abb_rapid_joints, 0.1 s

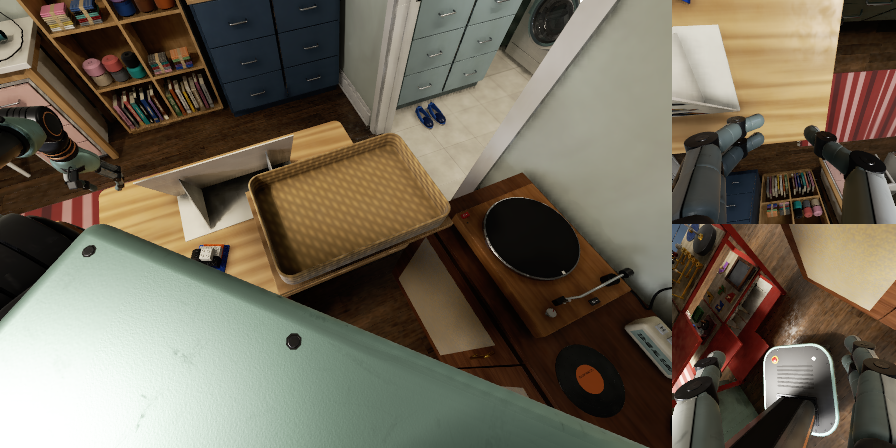R joints -42 2 81 69 -22 36, 170 -175 765, 48 34 -81, 0 -92 -39, 126, tips 0 -75 146, 12 74 147, -12 74 147. L joints -14 75 54 79 -62 -86, 304 788 1039, 4 16 -99, -62 77 10, 43, tips 0 31 145, 12 -29 146, -12 -30 146. Torso joints 926. Base. Camera 111 26 1669, 44 17 -88, 37 -93 0
T_ROB_R: MoveAbsJ [-41.8,2.5,81.4,69.3,-22.0,36.4], vmax, fine, tool0;
T_ROB_R: g_MoveTo 126.1;
T_ROB_R: Set_thumb [0.0,-74.9,145.6];
T_ROB_R: Set_index [11.5,73.7,146.7];
T_ROB_R: Set_middle [-11.5,73.7,146.7];
T_ROB_L: MoveAbsJ [-14.4,74.5,54.0,79.3,-61.9,-86.0], vmax, fine, tool0;
T_ROB_L: g_MoveTo 43.1;
T_ROB_L: Set_thumb [0.0,30.7,145.0];
T_ROB_L: Set_index [11.5,-29.4,146.2];
T_ROB_L: Set_middle [-11.5,-29.7,146.4];
Set_torso [925.8];
Set_base [0.0,0.0,0.0];

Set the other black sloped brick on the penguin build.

T_ROB_R: MoveAbsJ [-41.6,2.5,81.4,68.6,-22.1,37.0], vmax, fine, tool0;
T_ROB_R: Set_index [11.5,73.6,146.8];
T_ROB_R: Set_middle [-11.5,73.6,146.8];
T_ROB_L: MoveAbsJ [-12.8,73.7,53.4,77.8,-62.8,-86.3], vmax, fine, tool0;
T_ROB_L: Set_index [11.5,-29.5,146.2];
T_ROB_L: Set_middle [-11.5,-29.8,146.3];
Set_base [5.9,0.9,-1.4];
